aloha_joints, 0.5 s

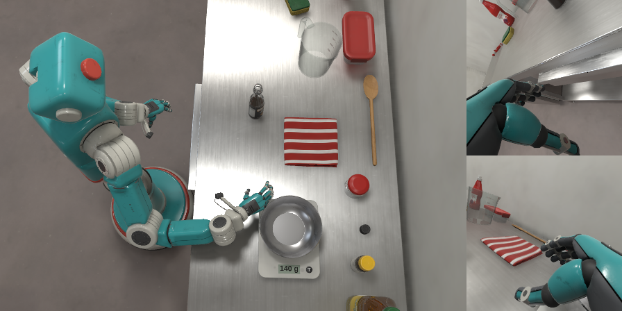R joints -24 31 56 97 98 -51 -21, 260 -403 998, 64 38 -67, 76 -46 46, 49, tips 10 1 82, 14 60 83, 2 61 82, -8 61 81, -18 62 71. L joints 13 2 -68 130 -27 -115 54, 204 -39 946, 0 0 -100, -100 0 0, 63, tips 10 8 81, 14 -69 82, 3 -70 83, -8 -70 80, -19 -69 68. Torso joints 433. Camera 35 -562 2162, 20 22 -95, 73 -68 -1
[0.234, 0.038, -1.194, 2.273, -0.464, -2.013, 0.947, 1.00, 0.010, 0.008, 0.081, 0.014, -0.069, 0.082, 0.003, -0.070, 0.083, -0.008, -0.070, 0.080, -0.019, -0.069, 0.068, -0.415, 0.548, 0.978, 1.699, 1.708, -0.882, -0.366, 0.78, 0.010, 0.001, 0.082, 0.014, 0.060, 0.083, 0.002, 0.061, 0.082, -0.008, 0.061, 0.081, -0.018, 0.062, 0.071, 0.433]

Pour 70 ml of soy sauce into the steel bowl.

[0.234, 0.038, -1.195, 2.273, -0.465, -2.013, 0.947, 1.00, 0.010, 0.008, 0.081, 0.014, -0.069, 0.082, 0.003, -0.070, 0.083, -0.008, -0.070, 0.080, -0.019, -0.069, 0.068, -0.244, 0.479, 0.711, 1.709, 1.663, -0.748, -0.060, 0.91, 0.010, -0.004, 0.082, 0.014, 0.065, 0.083, 0.002, 0.065, 0.082, -0.008, 0.065, 0.081, -0.018, 0.065, 0.069, 0.433]
